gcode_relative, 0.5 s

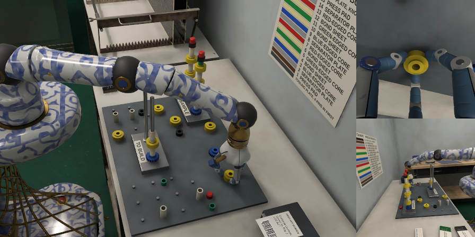R 668 -240 29, 0 -1 -100, 10 99 -1, 33, tips 0 -23 146, 22 13 146, -22 12 146. Base. Camera 313 -898 913, 19 72 -67, 97 -22 4

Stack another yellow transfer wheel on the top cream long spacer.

G91 G1 X-22.0 Y10.1 Z79.5 A0.0 B0.0 C0.0 S18.5
